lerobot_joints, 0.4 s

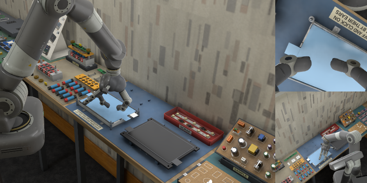R joints 9 24 37 122 -33 47 -115, 464 180 68, 0 1 -100, -82 58 1, 32, tips 0 -29 158, 30 125 157, 0 27 160, -30 120 161. Torso joints 694. Base. Camera 222 -1080 899, 23 83 -50, 97 -25 3
{"j1.pos": 8.6, "j2.pos": 23.8, "j3.pos": 36.8, "j4.pos": 122.0, "j5.pos": -33.4, "j6.pos": 47.0, "j7.pos": -114.8, "grip.pos": 21, "thumb_x.pos": 0.0, "thumb_y.pos": -28.9, "thumb_z.pos": 158.1, "index_x.pos": 30.3, "index_y.pos": 124.8, "index_z.pos": 156.9, "middle_x.pos": 0.0, "middle_y.pos": 26.6, "middle_z.pos": 160.4, "ring_x.pos": -30.3, "ring_y.pos": 120.2, "ring_z.pos": 160.9, "t1.pos": 694.1, "forward.pos": 0.0, "left.pos": 0.0, "turn_left.pos": 0.0}

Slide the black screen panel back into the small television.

{"j1.pos": 22.2, "j2.pos": 25.9, "j3.pos": 43.4, "j4.pos": 121.9, "j5.pos": -39.5, "j6.pos": 48.6, "j7.pos": -153.2, "grip.pos": 21, "thumb_x.pos": 0.0, "thumb_y.pos": -29.4, "thumb_z.pos": 158.2, "index_x.pos": 30.3, "index_y.pos": 124.8, "index_z.pos": 157.1, "middle_x.pos": 0.0, "middle_y.pos": 27.0, "middle_z.pos": 160.3, "ring_x.pos": -30.3, "ring_y.pos": 124.2, "ring_z.pos": 157.0, "t1.pos": 694.1, "forward.pos": 0.1, "left.pos": 0.0, "turn_left.pos": 0.0}
